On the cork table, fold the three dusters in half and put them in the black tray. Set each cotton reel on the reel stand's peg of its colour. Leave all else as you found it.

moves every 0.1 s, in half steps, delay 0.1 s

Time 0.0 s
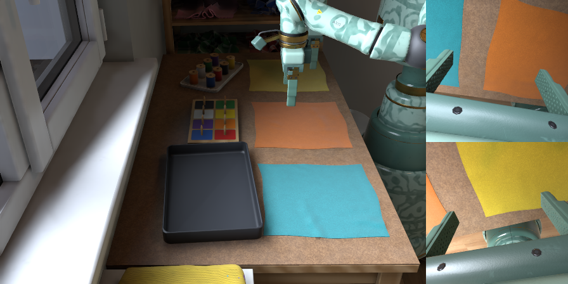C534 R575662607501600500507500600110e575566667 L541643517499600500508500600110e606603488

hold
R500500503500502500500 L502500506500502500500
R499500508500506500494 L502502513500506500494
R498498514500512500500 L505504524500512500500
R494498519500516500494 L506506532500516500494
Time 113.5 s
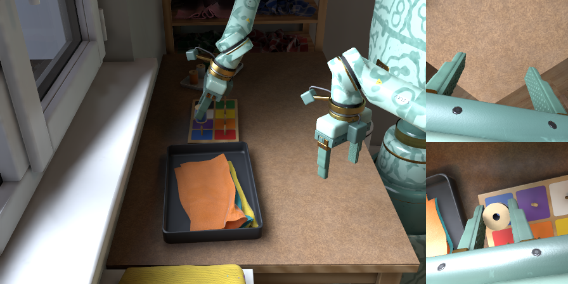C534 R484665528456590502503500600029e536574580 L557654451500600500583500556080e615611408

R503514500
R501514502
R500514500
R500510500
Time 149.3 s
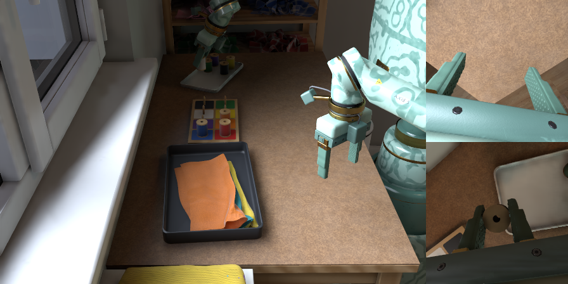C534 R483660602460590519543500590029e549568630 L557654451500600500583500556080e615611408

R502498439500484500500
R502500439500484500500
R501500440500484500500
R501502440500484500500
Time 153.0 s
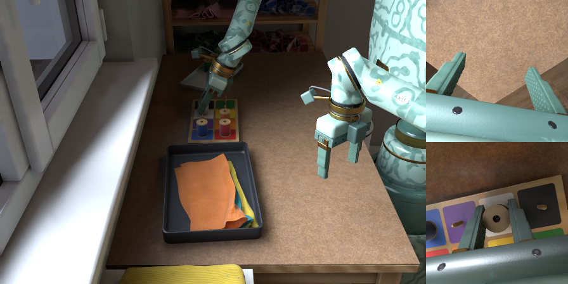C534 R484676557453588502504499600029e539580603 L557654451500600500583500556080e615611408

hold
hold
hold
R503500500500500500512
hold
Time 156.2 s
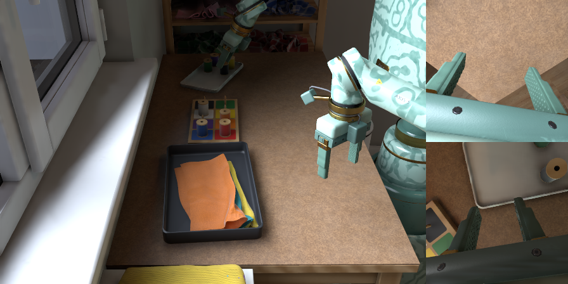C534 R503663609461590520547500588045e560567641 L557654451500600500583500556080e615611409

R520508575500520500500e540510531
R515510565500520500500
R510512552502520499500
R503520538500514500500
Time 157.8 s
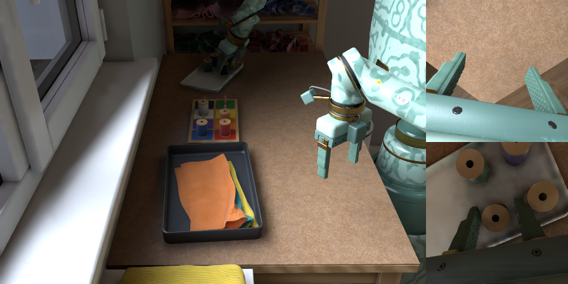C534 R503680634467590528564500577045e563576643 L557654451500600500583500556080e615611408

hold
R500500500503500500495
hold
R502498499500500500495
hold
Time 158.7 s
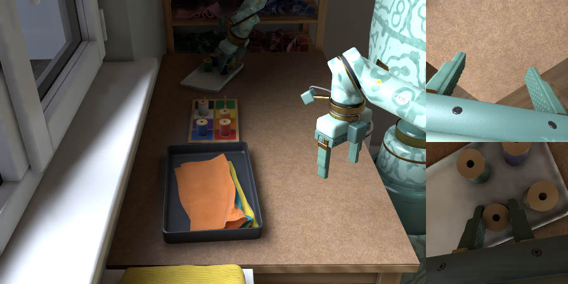C534 R503680634467590528564500577030e563576643 L557654451500600500583500556080e615611408

R500500500500500500495
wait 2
R500494500
R500486500
R502480499
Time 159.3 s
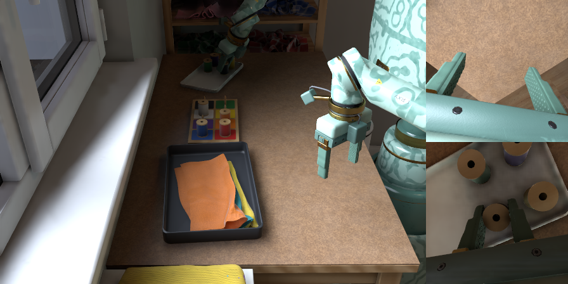C534 R503679634467590528564500577029e563575643 L557654451500600500583500556080e615611408

R503474500
R501468502
R500464497
R499458491
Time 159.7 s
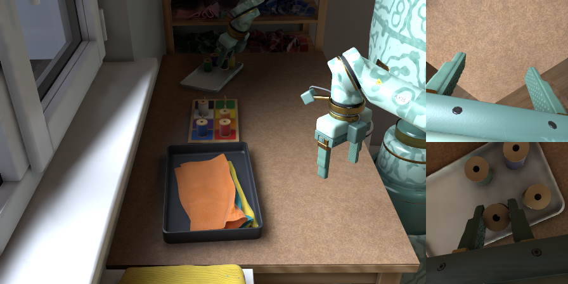C534 R503673634466590528564500577029e565573645 L557654451500600500583500556080e615611408

R495454484
R491460474500494500500
R491472467500488500500
R489480458500484500500
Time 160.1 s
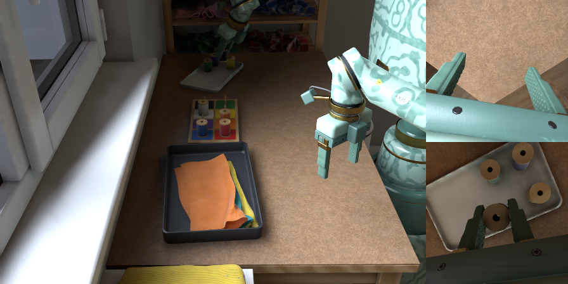C534 R502665630466590527562500579029e567569647 L558654451500600500583500556080e615611408

R486484451500482500500
R483486446500482500500e478492484
R482488441500482500500e472490478
R481490437500480500500
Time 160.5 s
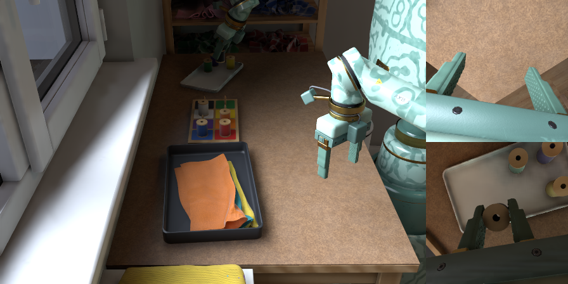C534 R498661620462590523551500586029e564567645 L557654451500600500583500556080e615611408

R483492436500480500500
R481494437498482501500
R482494439498482501500
R485498442500482500500
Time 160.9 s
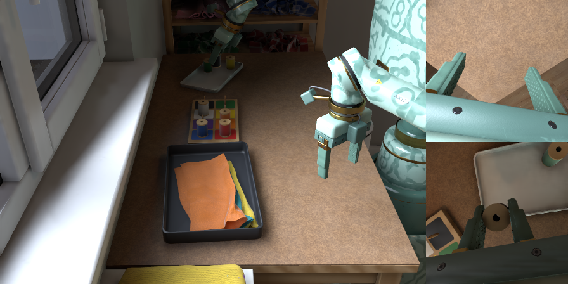C534 R495660606459590517539500592029e558567640 L557654451500600500583500556080e615611408

R486500443500482500500
R484500445500482500500
R484500445500482500500
R484502445500482500500
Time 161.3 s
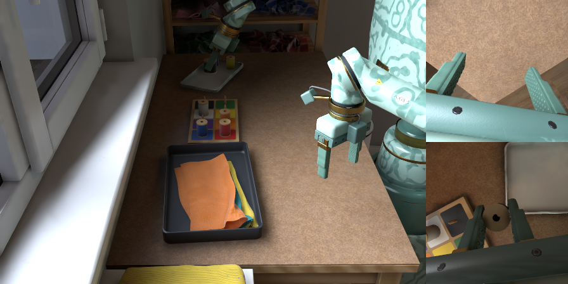C534 R491660594458590512527500596029e553567634 L557654451500600500583500556080e615611408

R484502445500484500500
R484502447500484500500
R485504449498484501500
R487506455498486501500
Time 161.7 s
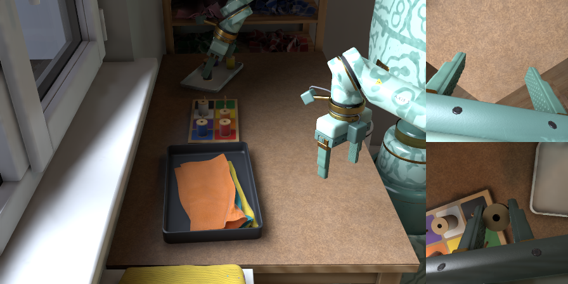C534 R488661583457590507515500599029e548568627 L557654451500600500583500556080e615611408

R492506461500488500500
R492504469500490500500
R493504470500492500500
R495502479500494500500
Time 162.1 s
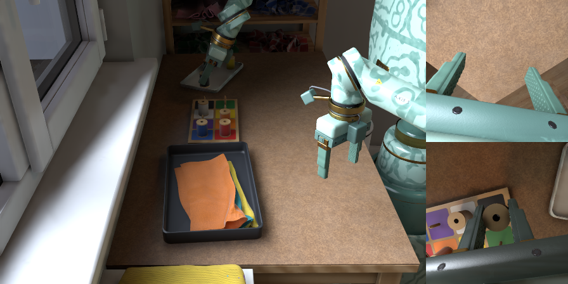C534 R486662575456590503506500600029e545570622 L557654451500600500583500556080e615611408

R495502484500494500500
hold
hold
hold
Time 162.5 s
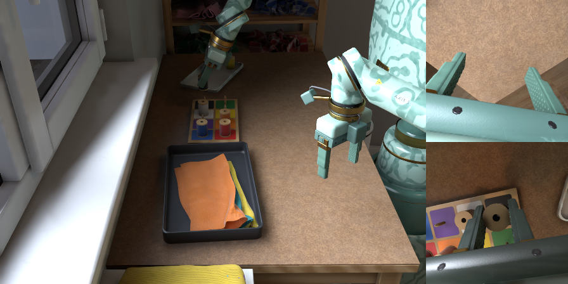C534 R485663572456590501503500600029e543571619 L557654451500600500583500556080e615611408

R502500499
R502504499
R500508497501500502500
R500510497500500503500
R503512498500500503500
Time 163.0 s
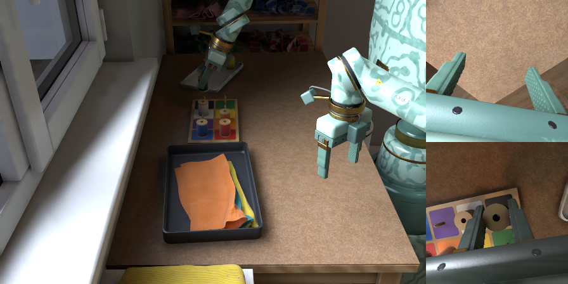C534 R485664571456590502503500600029e543571619 L557654451500600500583500556080e615611408

R502514499
R502518499
R500518500
R501518502
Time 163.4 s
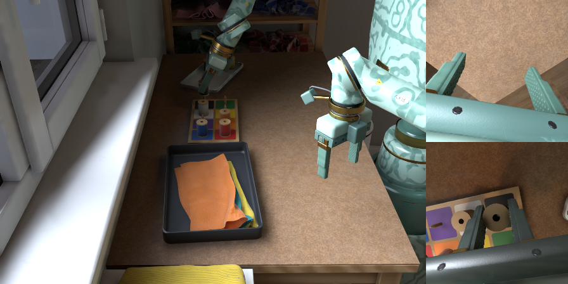C534 R485668571455589501503500600029e543574618 L557654451500600500583500556080e615611408

R500518500
R502518499
R500518500
R501518502
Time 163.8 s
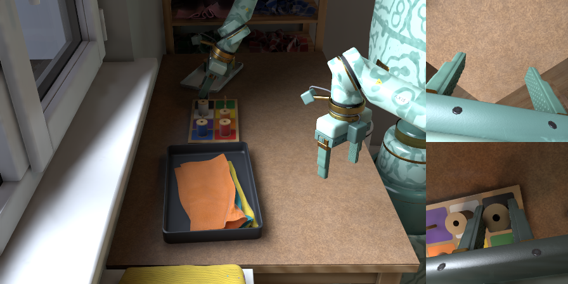C534 R485672571455589501503500600029e543576617 L557654451500600500583500556080e615611408

R501516502
R501514502
R500512500
R502510499
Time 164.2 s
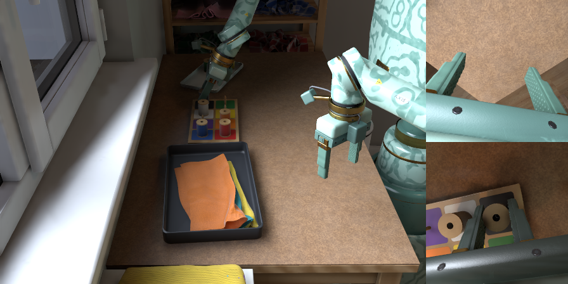C534 R485675571455589501503500600029e543579615 L557654451500600500583500556080e615611408

R502506499
hold
hold
R500500500500500500512
hold
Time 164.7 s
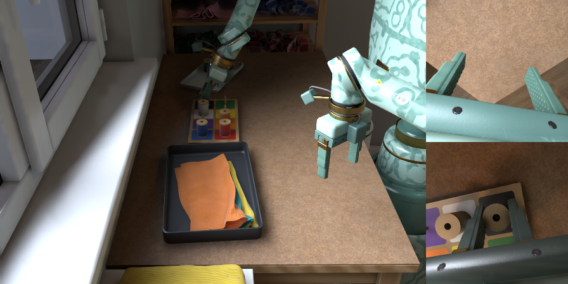C534 R485677571455589501503500600029e543580615 L557654451500600500583500556080e615611408

hold
hold
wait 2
R503494500
R507488500
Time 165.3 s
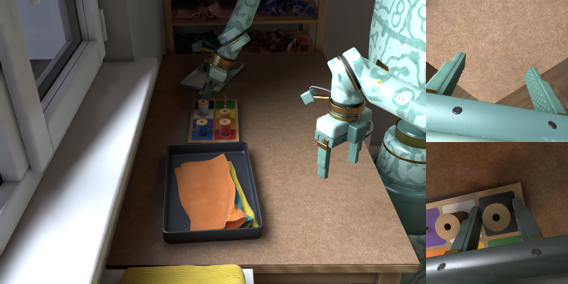C534 R485677571455589501503500600041e543580615 L557654451500600500583500556080e615611408

R510482500
R513478501
R516468501
R520460503
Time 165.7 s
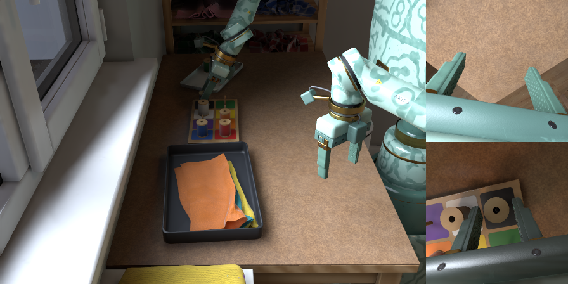C534 R487673571455589501503500600041e543578617 L557654451500600500583500556080e615611408

R522456506
R521458512500502500500
R513470525500508500500
R507484540500516500504
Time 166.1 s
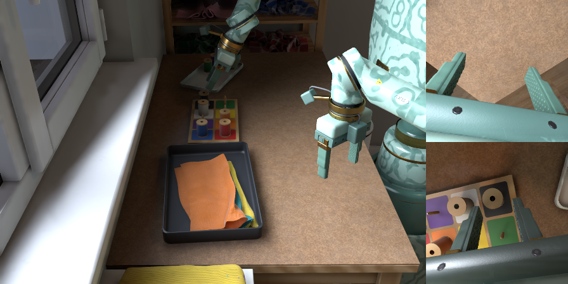C534 R491664573455589502504500600041e545572622 L557654451500600500583500556080e615611408

R504494556499522498500
R502494570499522498500
R502494580502522499500
R504496586502522499500
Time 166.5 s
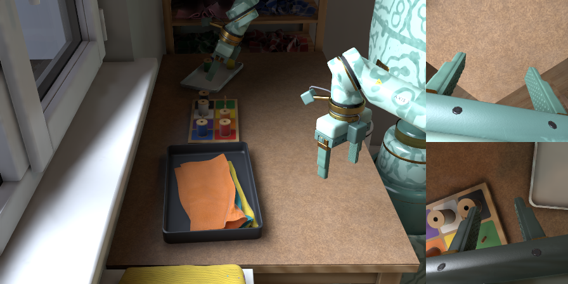C534 R492662586456589508519500598045e549570629 L557654451500600500583500556080e615611408

R505498588499522498500
R502498588499522498500
R502500585500522500500e526494528
R504500584500524500500e522492524
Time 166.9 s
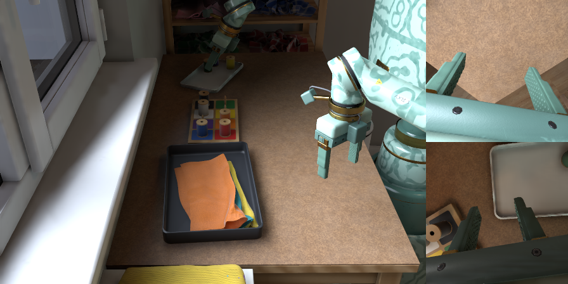C534 R492662604459590515535500594045e555569637 L557654451500600500583500556080e615611408

R505502585500524500500
R505506585500524500500
R504510584502522499500
R503510579502522499500
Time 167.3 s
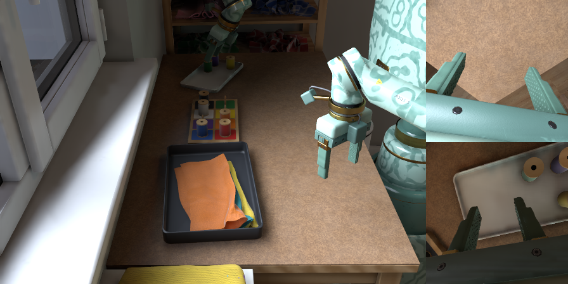C534 R493663622462590522550500586045e561568642 L557654451500600500583500556080e615611408

R502510568500524500500
R503512555501522502500
R498520538501514502500
R492528526
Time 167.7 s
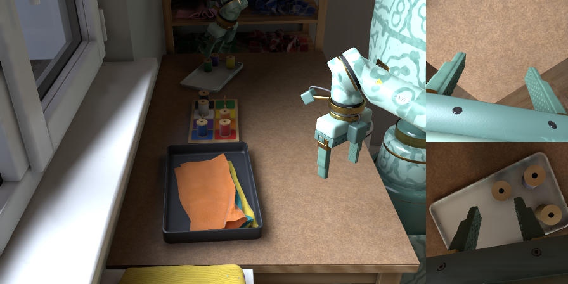C534 R493666636466590528563500578045e563569644 L558654451500600500583500556080e615611408

R489534518
R486536515500500500500
R487534512
R488530511
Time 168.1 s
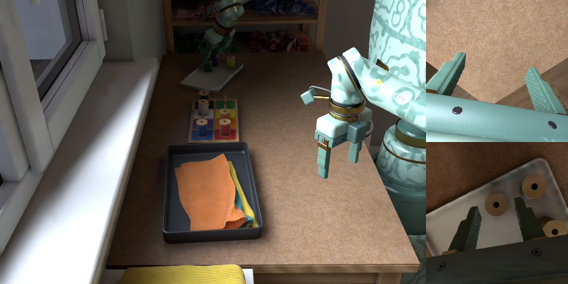C534 R491673640466590528564500577045e561574641 L557654451500600500583500556080e615611408

R491524509
R493520508
R494514505
R497510502
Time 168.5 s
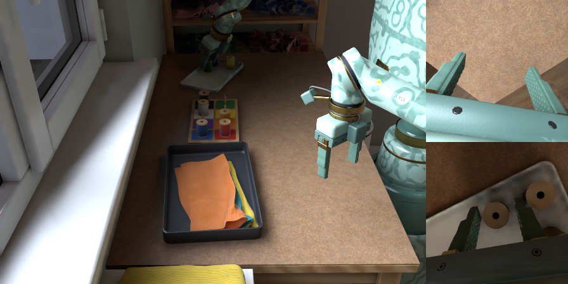C534 R489679641466590528564500577045e558578638 L557654451500600500583500556080e615611408

R498504501
hold
hold
R500498500500500500495
hold
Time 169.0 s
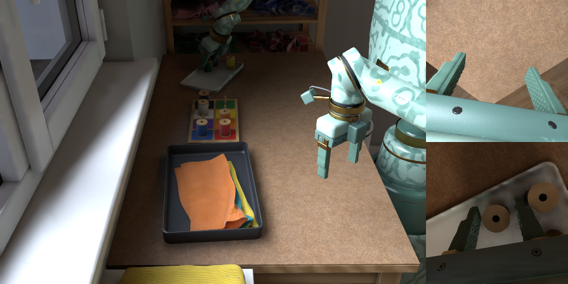C534 R488680642466590528564500577045e558579637 L557654451500600500583500556080e615611408

R500500500500500500495
hold
R502500499500500500495
hold
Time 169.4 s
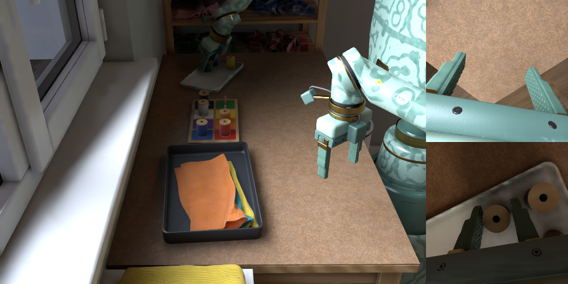C534 R488680642466590528564500577036e558579637 L557654451500600500583500556080e615611408

R501498502500500500495
hold
R500498500
hold
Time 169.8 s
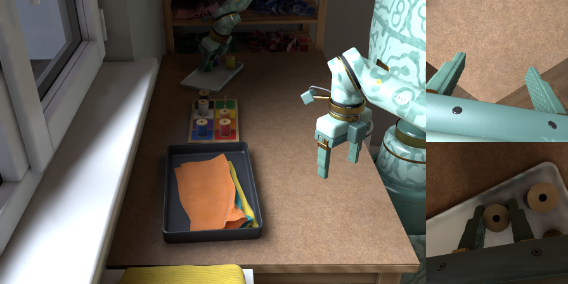C534 R488680642466590528564500577030e558579637 L557654451500600500583500556080e615611408

R502498499500500500495
hold
hold
R500494500
R500486500
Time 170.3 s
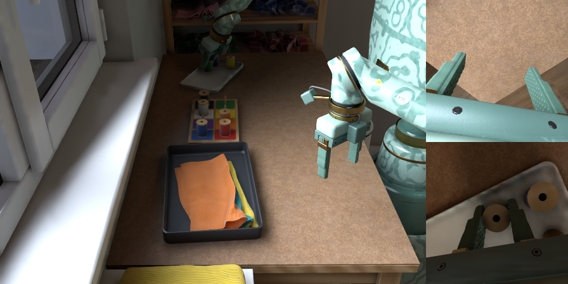C534 R489679641466590528564500577030e558579637 L557654451500600500583500556080e615611408

R500478500
R500472500
R502466499
R503458498
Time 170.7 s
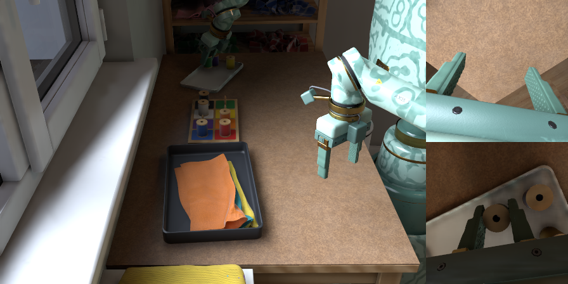C534 R488675641466590528564500577030e559576639 L557654451500600500583500556080e615611408

R503454488
R505454479
R506464468500494500500
R508476460500486500500
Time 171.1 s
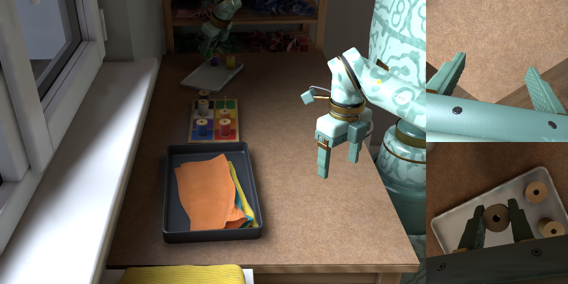C534 R489665638466590528564500577030e561571642 L557654451500600500583500556080e615611408

R508484450500482500500
R509486444500482500500
R510486436500482500500e491486494
R512488432500482500500
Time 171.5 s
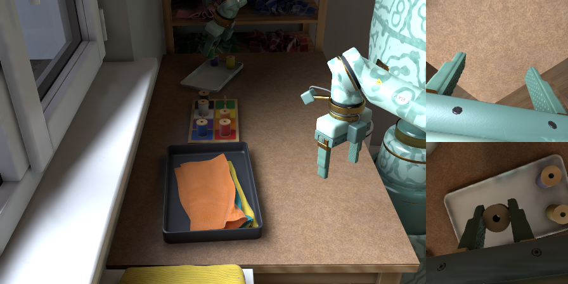C534 R491662628463590524553500584030e562568643 L557654451500600500583500556080e615611408

R511490430500480500500
R513494429499480498500
R512496432499482498500
R513498433500482500500
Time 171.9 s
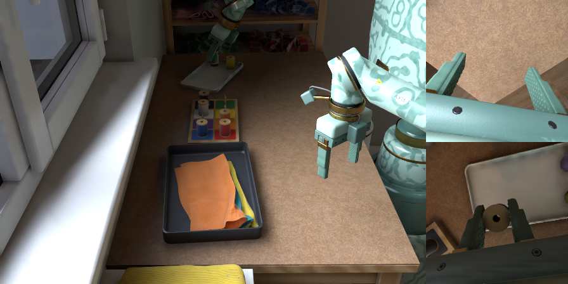C534 R493660613460590518541500591030e560567641 L557654451500600500583500556080e615611408

R512498435500482500500
R511500437500482500500
R511500437500484500500
R511502437500484500500
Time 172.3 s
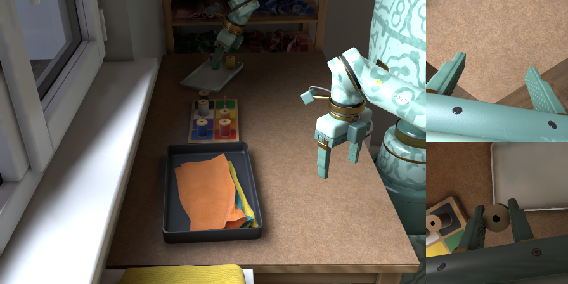C534 R496660599458590513529500596030e556567638 L557654451500600500583500556080e615611408

R511502437500484500500
R511504437500482500500
R511504440498484501500
R510504446498484501500
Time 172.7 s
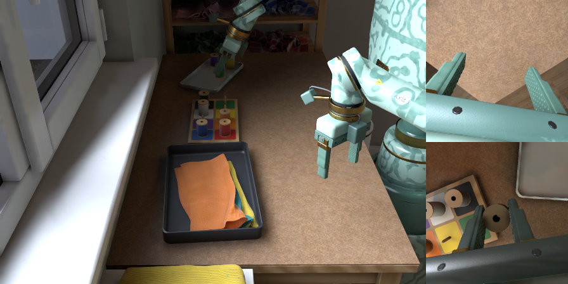C534 R498661586457590508517500599030e552568633 L557654451500600500583500556080e615611408

R509504451499486498500
R510506456500488500500
R507506463500490500500
R508504470500492500500
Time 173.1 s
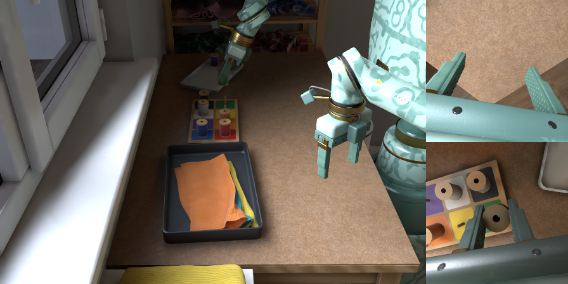C534 R500662576456590503508500600030e549569628 L557654451500600500583500556080e615611408

R505502476500494500500
R504502482500496500500
hold
R500500497500498500500
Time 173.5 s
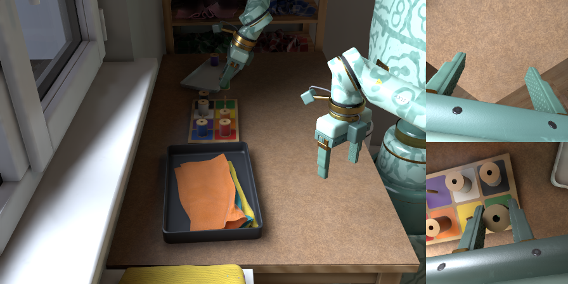C534 R501663571456590502504500600030e547570625 L557654451500600500583500556080e615611408

hold
hold
R501502502
R502504499
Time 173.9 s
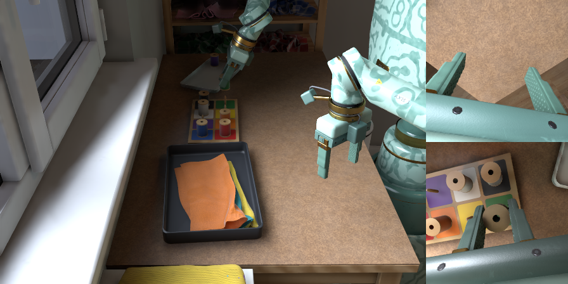C534 R501663571456590501503500600030e547570625 L557654451500600500583500556080e615611408

R502508499
R502510499500500503500
R500514500
R500514500
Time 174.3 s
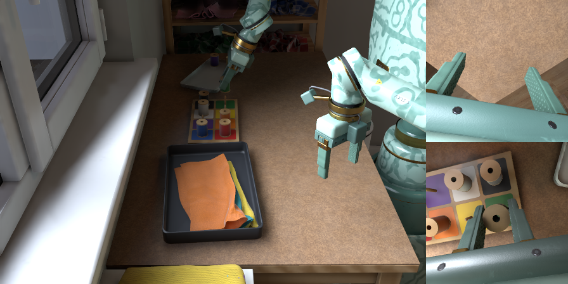C534 R501665571455589501503500600030e546571625 L557654451500600500583500556080e615611408

R500516500
R502518499
R500518500
R500518500
